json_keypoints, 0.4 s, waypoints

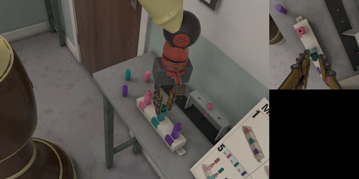R 477 -421 110, 1 0 -100, 89 -46 1, 23. Base. Camera 92 -730 729, 43 50 -76, 81 -59 7
{"arm": {"points": [476.6, -420.9, 230.0, 458.3, -411.1, 109.9, 496.3, -431.0, 110.1]}, "base": [0.0, 0.0, 0.000]}

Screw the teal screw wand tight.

{"arm": {"points": [479.4, -420.6, 230.1, 459.8, -429.1, 110.1, 499.4, -412.3, 110.1]}, "base": [0.1, -0.2, 0.000]}
